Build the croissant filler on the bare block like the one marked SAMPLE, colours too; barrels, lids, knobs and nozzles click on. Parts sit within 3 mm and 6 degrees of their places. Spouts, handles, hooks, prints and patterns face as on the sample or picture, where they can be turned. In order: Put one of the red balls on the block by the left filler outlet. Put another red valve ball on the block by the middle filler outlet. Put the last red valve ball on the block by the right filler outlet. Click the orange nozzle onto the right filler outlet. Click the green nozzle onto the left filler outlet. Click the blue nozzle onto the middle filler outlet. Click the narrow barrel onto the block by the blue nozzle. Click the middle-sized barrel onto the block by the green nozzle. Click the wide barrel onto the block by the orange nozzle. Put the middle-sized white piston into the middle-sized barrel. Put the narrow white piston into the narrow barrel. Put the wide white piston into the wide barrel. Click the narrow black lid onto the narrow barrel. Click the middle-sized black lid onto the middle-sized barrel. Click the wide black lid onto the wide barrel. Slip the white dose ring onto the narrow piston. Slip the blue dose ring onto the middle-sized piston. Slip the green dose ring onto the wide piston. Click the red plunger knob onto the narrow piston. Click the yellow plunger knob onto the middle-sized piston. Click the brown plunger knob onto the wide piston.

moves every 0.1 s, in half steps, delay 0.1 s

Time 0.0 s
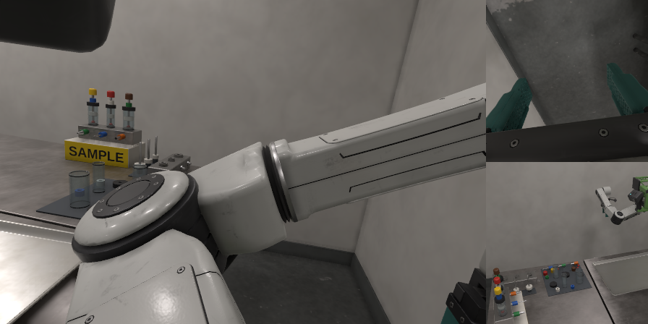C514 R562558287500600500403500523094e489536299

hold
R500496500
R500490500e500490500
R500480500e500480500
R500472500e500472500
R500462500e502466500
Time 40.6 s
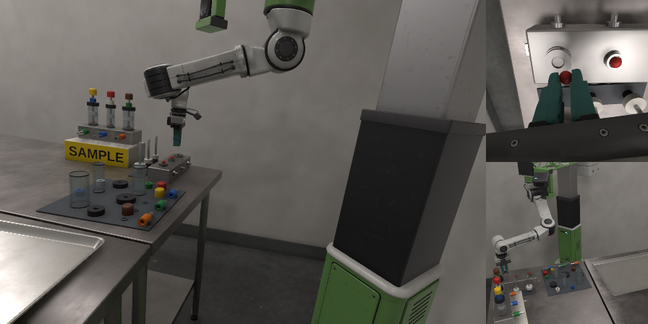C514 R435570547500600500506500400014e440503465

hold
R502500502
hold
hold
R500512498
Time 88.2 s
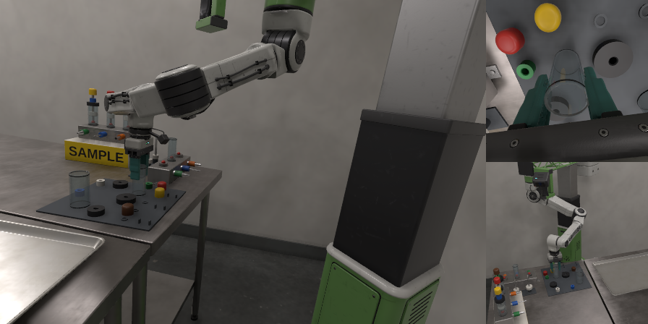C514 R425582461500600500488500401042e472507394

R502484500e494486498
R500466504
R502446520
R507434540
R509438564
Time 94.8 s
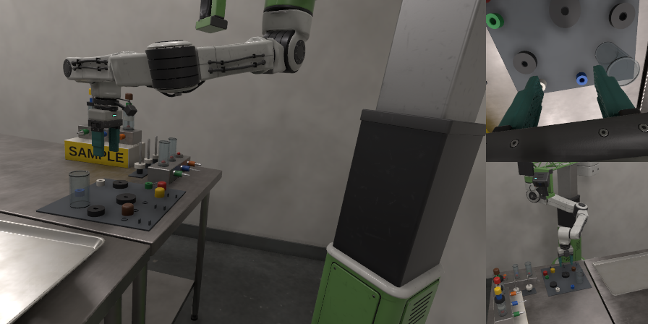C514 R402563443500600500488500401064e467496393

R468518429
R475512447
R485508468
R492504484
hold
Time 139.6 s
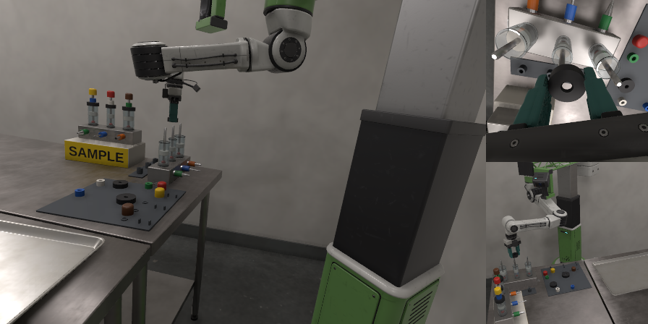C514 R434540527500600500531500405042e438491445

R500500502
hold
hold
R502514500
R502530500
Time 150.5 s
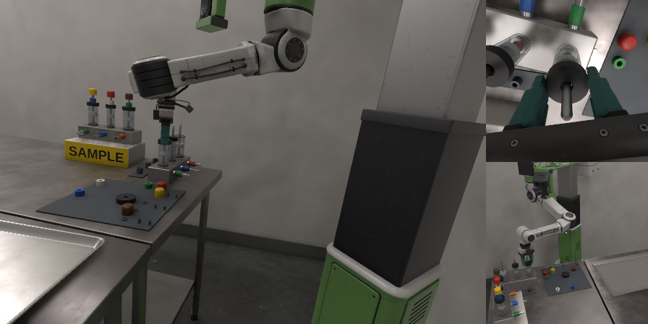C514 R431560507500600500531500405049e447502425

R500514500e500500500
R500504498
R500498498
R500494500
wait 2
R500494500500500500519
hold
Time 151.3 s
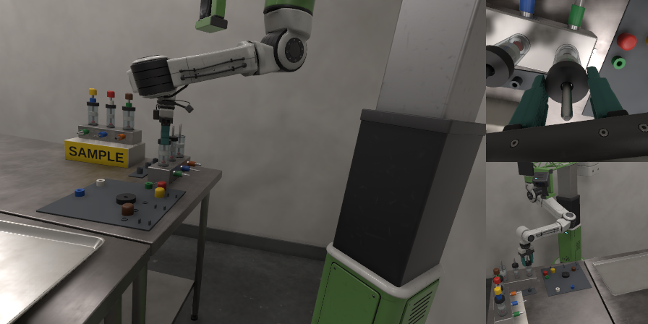C514 R431560507500600500531500405049e446501425

hold
hold
hold
hold
R502490498
R500474498
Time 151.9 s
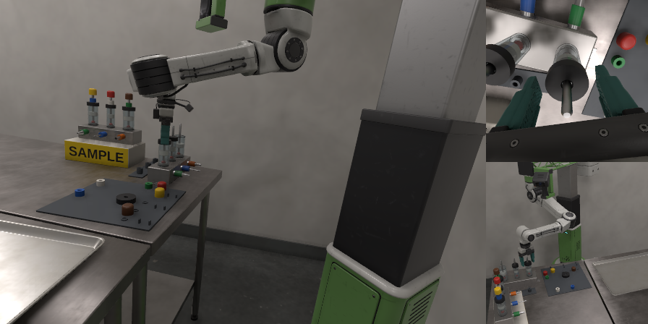C514 R431559507500600500531500405068e446500425

R500452500
R500428500e486458502
R500420496
R498428488
R497454472
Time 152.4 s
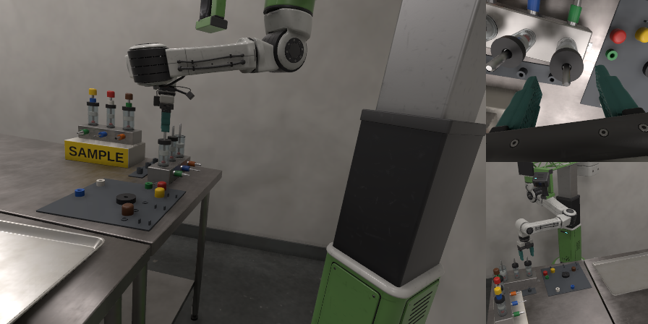C514 R431544506500600500531500405068e444492424

R493480448
R490504426
R486520408e546506421
R484538400e556512417
R484550402
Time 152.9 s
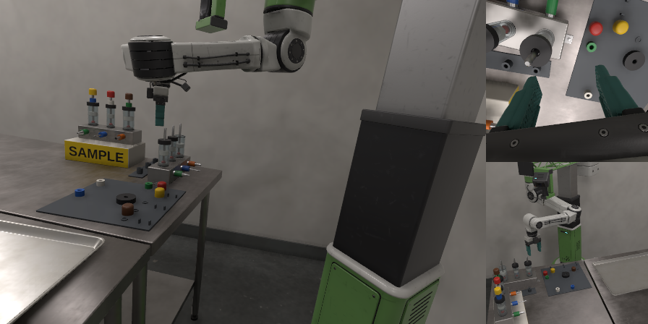C514 R429542488500600500531500405068e453492407

R486564410
R486574416
R488578420
R490578422e553526461
R488580422e551522465
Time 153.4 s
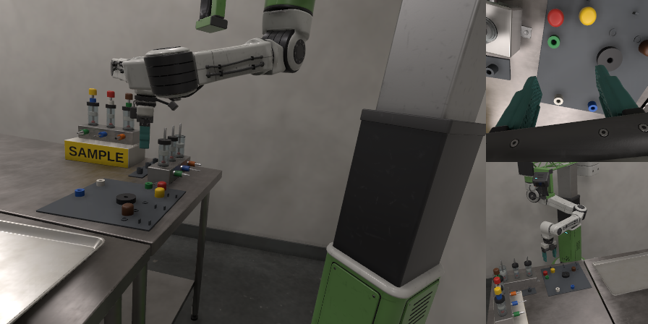C514 R425561465500600500531500405068e469501393

R488580422
R490574430
R491562440
R493546454
R495530470
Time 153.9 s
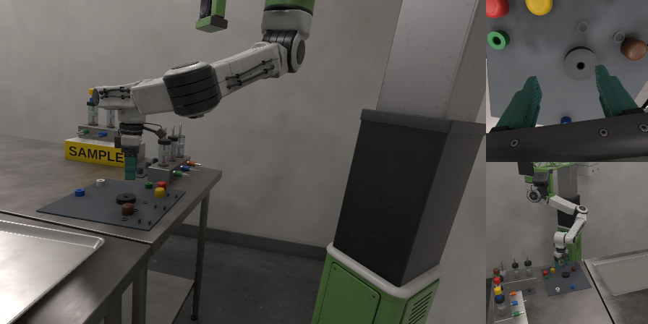C514 R422580447500600500531500405068e479507388

R498516484
R498506494
hold
hold
hold
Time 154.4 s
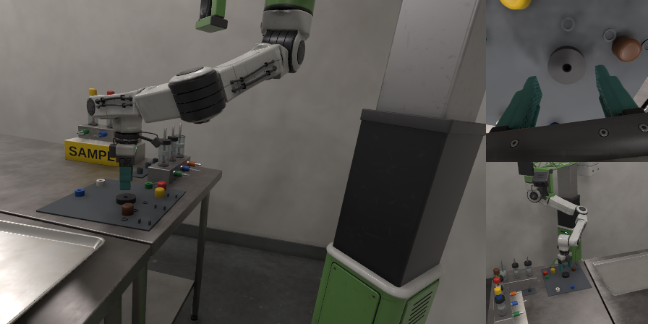C514 R422583444500600500531500405068e480508388

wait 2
R500514500
R500530500
R502548500e500518508
R502556500
R502546500
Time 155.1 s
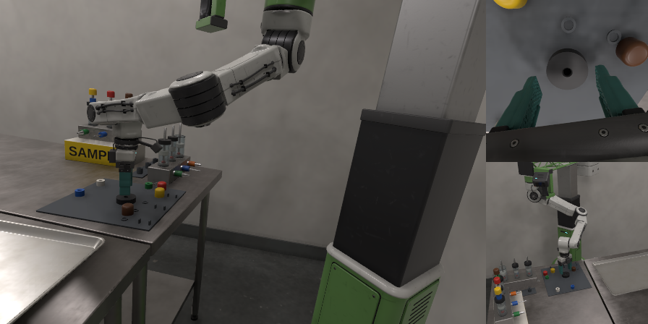C514 R422591443500600500531500405068e480512390

R500528500
R500512500
hold
hold
hold
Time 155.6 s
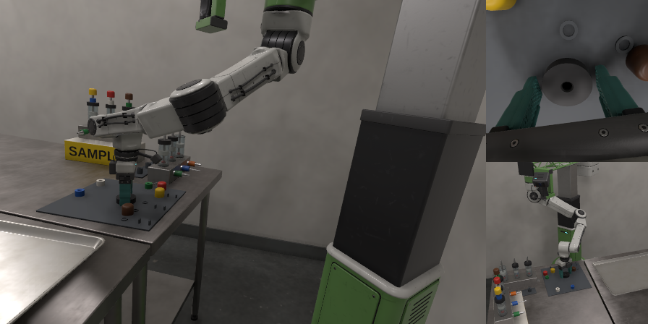C514 R422596444500600500531500405068e481514391

R500500500500500500475
hold
hold
hold
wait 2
R500490500
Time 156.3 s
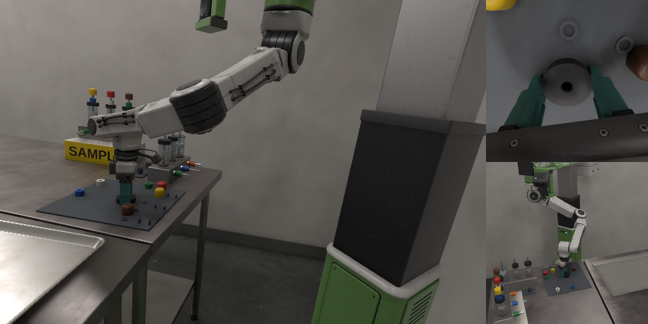C514 R422596444500600500531500405056e481514391

R500474502
R498456516
R495444538
R493438564
R490438584e445478533
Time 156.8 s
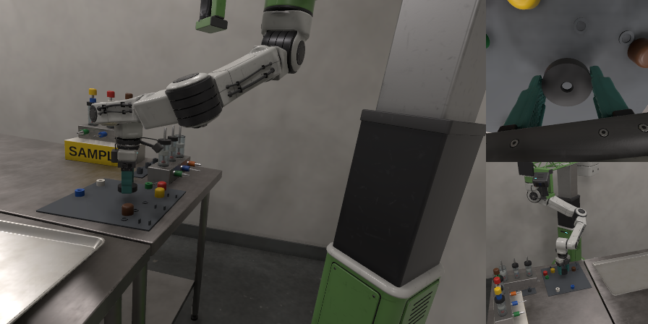C514 R421585451500600500531500405056e476510392

R488442594e437478543
R488444596e435480551
R488444598e437484557
R488442598e439482561
R488442598e439476565
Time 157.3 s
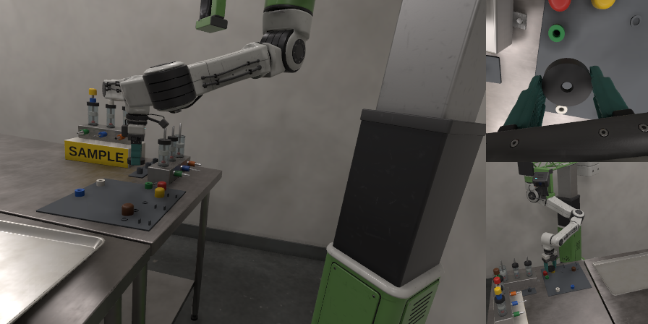C514 R417570476500600500531500405056e459505406

R488442598
R488444598
R488444596
R488444596
R488444598e456466583
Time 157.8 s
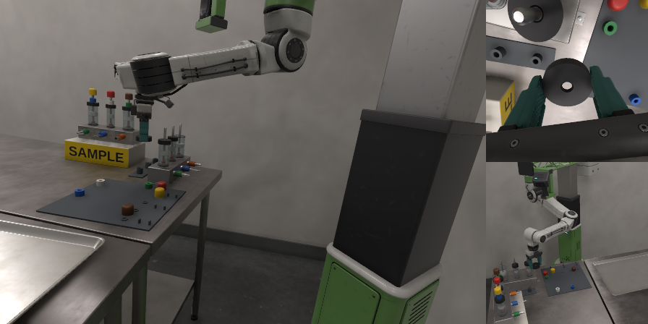C514 R414555502500600500531500405056e445498426

R496446598e462464583
R508450598e468466587
R524458599
R540466597
R556476591
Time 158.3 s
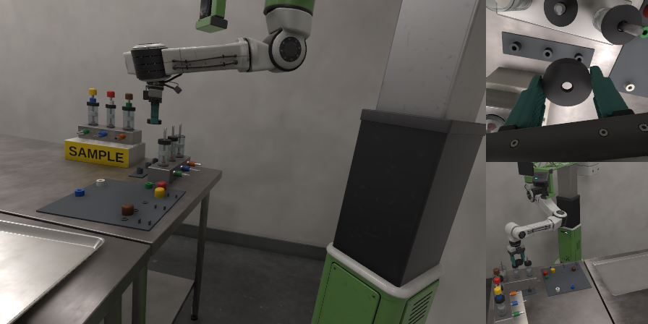C514 R418543528500600500531500405056e437491449

R570486586
R572494574e497496564
R565496561
R549498545
R531500529
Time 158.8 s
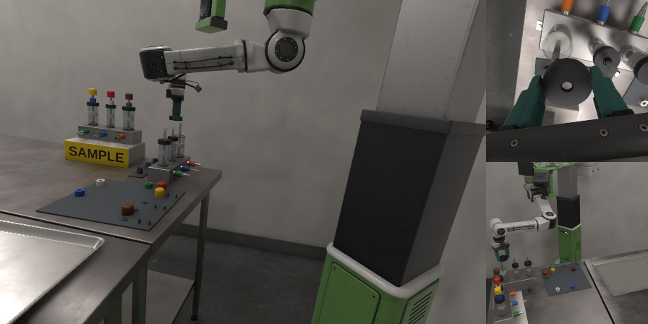C514 R434540547500600500531500405056e437491465

R518500514
R508498506
hold
hold
R500514498
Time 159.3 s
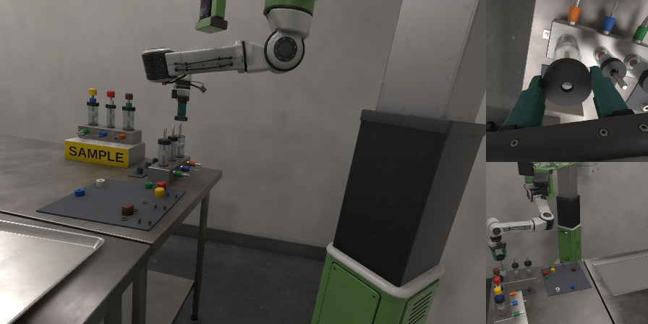C514 R437540549500600500531500405056e437491467

R500532498
R500540500
R500540500
R500548500e506520498
R500554500e506520498
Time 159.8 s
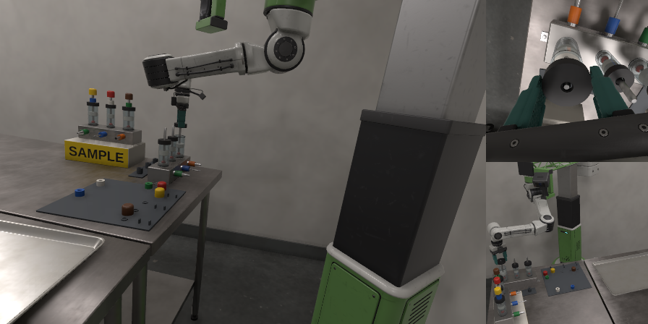C514 R437551549500600500531500405056e438496466

R500548500
R500536500
R500526500
R500524500
R500522500
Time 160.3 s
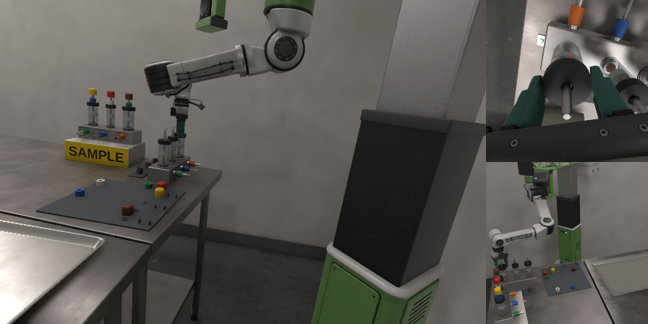C514 R436560549500600500531500405056e440501466

R500524500
hold
R500522498
R500514498
R500504498
R500498498
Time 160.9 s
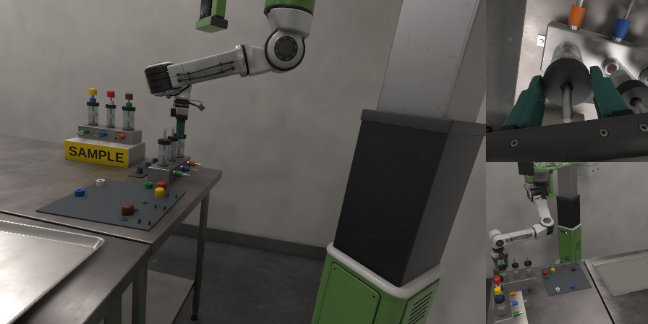C514 R436560549500600500531500405056e440501466

R500494498
hold
hold
R500494500500500500510
hold
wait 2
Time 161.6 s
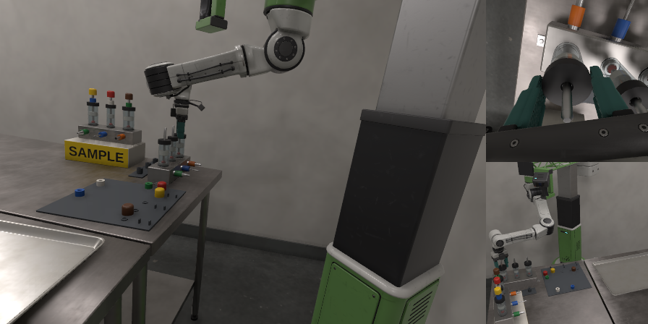C514 R436560549500600500531500405056e440501466

hold
hold
R502490498
R502474498
R500452500e492472502
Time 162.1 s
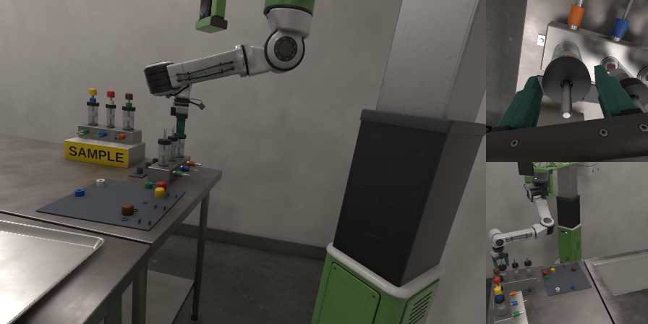C514 R437557549500600500531500405066e439500466

R500428500e488458504
R498420496e488456500
R492430486e490464492
R481452470
R469476451
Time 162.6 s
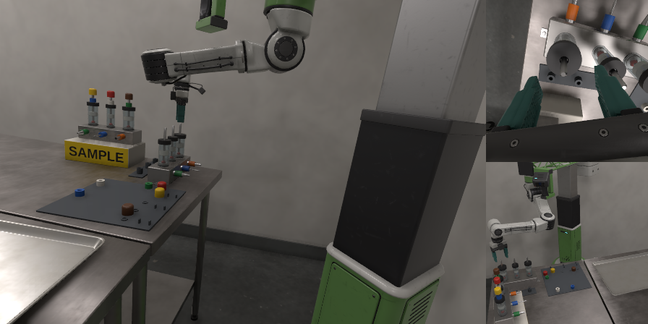C514 R434540546500600500531500405066e437491463

R457496431
R450508415e504502422
R444516407e508502416
R442524407
R444536411
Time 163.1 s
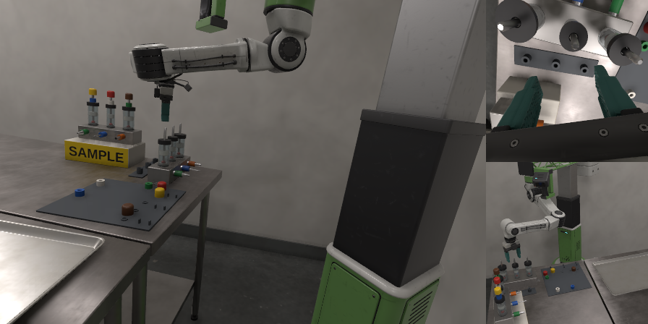C514 R421542524500600500531500405066e438492443

R446544413
R448552415e521518438
R450558419e521518446
R452562421e523522452
R452564423e523526460
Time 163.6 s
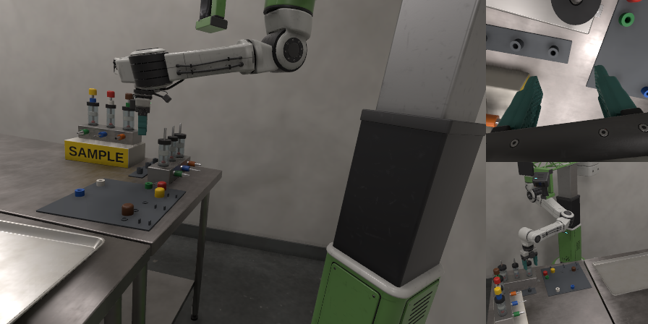C514 R407557502500600500531500405066e444498428

R452564423e523524464
R452564423e521524472
R452564423e521522476
R454564423e516522482
R458558429
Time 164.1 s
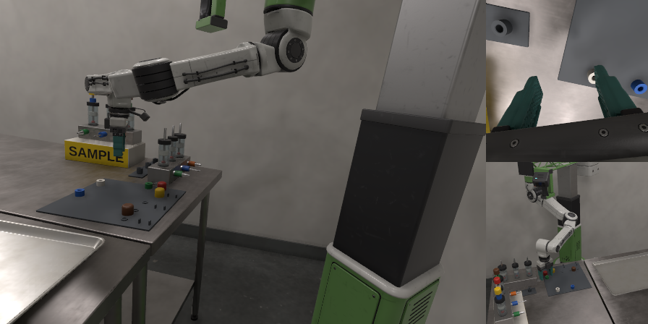C514 R395574481501600500531500405066e449504421

R461550439
R471536453
R483524470
R490512484
hold
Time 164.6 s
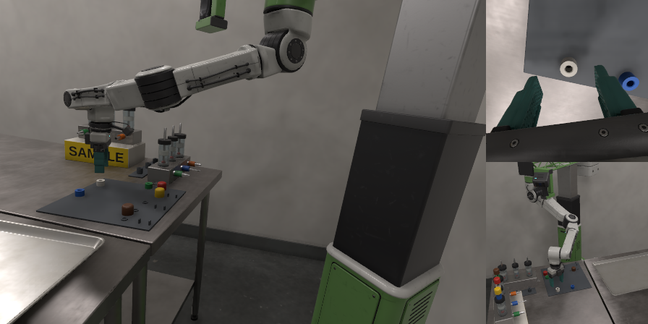C514 R388583470500600500531500405066e451508420

hold
R500498500
hold
R500500500500500500471
R500514500
R502530502
R502546502
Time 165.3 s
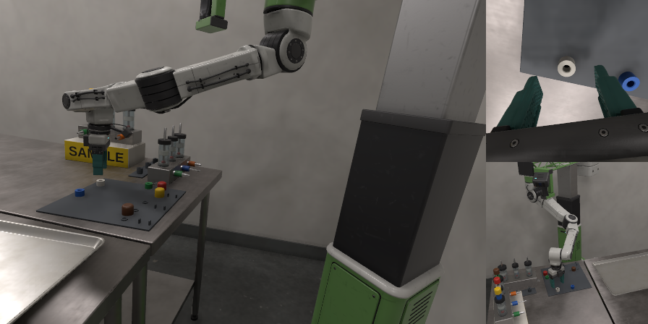C514 R388586470500600500531500405066e452509421

R500554500
R500546500e502514514
R500530500
R500512498
hold
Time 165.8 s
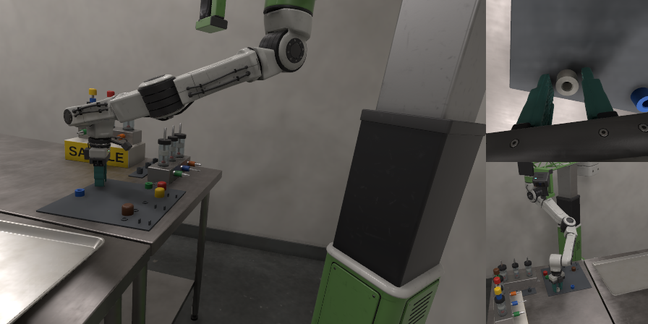C514 R388596470500600500531500405037e452513424

hold
hold
hold
R500500500500500500481
hold
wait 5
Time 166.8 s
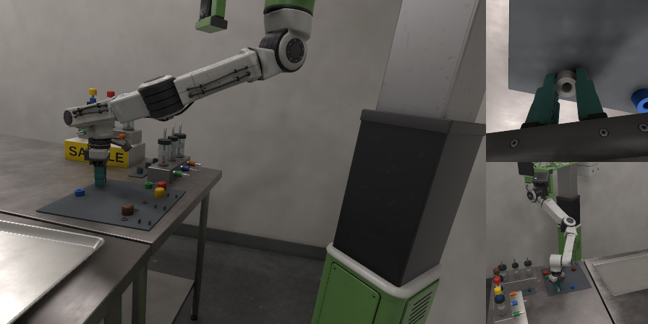C514 R388596470500600500531500405024e452513424

hold
R500490500500500500491
R500472500
R506446506
R514420516
R527408533e492460478
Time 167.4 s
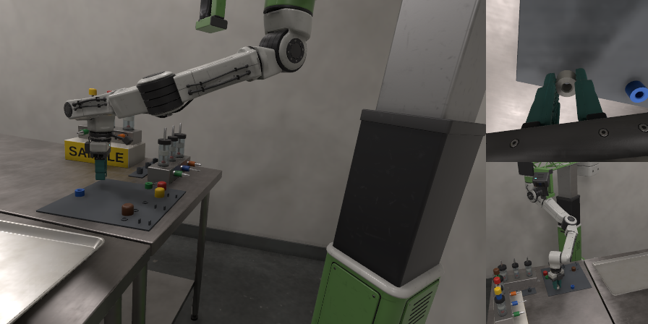C514 R389586472500600500531500405023e452509421

R539410549e490462486
R551420561e488468496
R555424567
R555424567
R555426569
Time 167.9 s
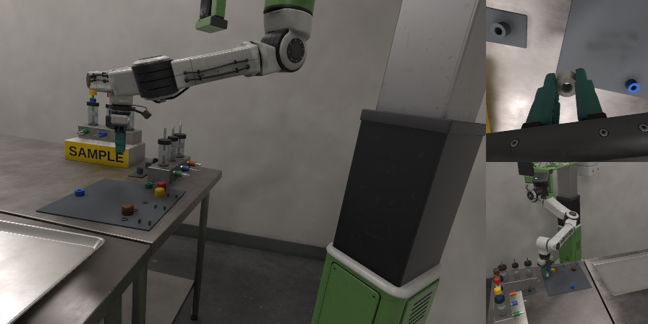C514 R402564487500600500531500405023e449501419

R557428569
R557428569500500500500e475468531
R558432571e473466539
R560438575e475474545
R564452579e477484556
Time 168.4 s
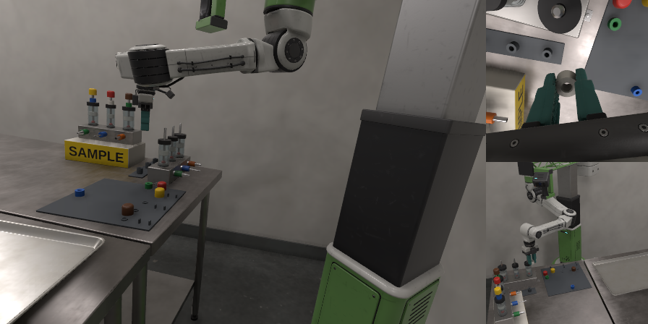C514 R417546506500600500531500405023e443493428

R566464583e477488566
R564476579e481494566
R557488569e487502560
R543496551e491502548
R527500535
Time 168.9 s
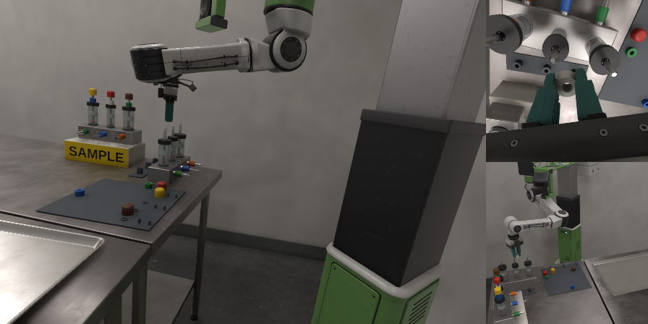C514 R432540525500600500531500405023e438492444

R516500518
hold
R502500502
hold
hold
R500512500
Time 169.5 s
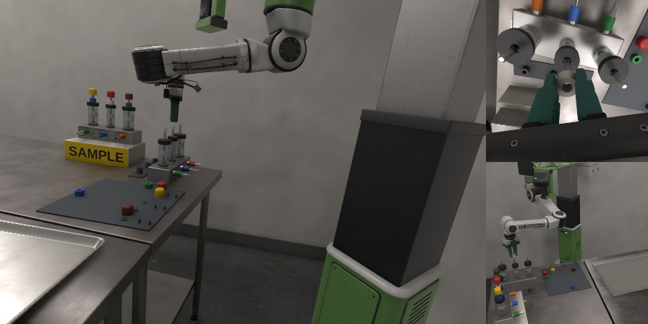C514 R434540528500600500531500405023e438492446

R500524500
R500536500
R500542498
R500548498
R500548500e506520498
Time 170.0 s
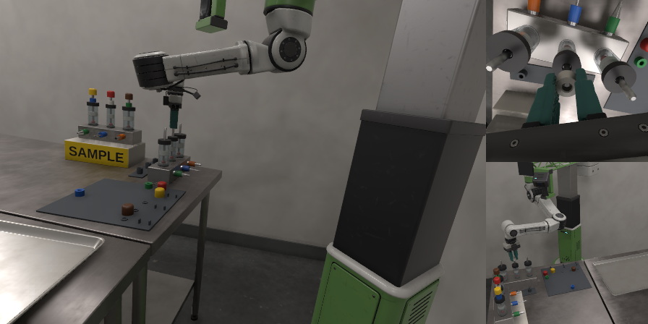C514 R434550528500600500531500405023e439498445

R500540500
R500524500
R502512500
hold
hold
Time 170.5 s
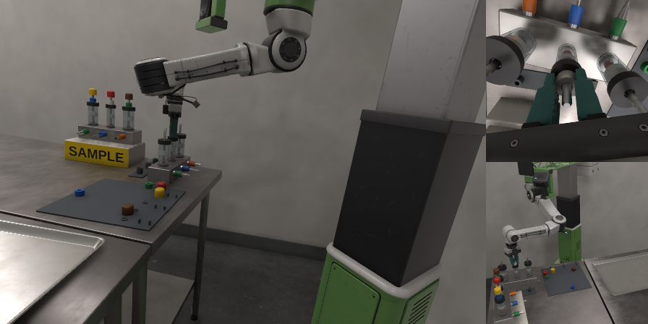C514 R434556528500600500531500405023e440501445

R500500500500500500514
hold
hold
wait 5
R500496500
R500482500
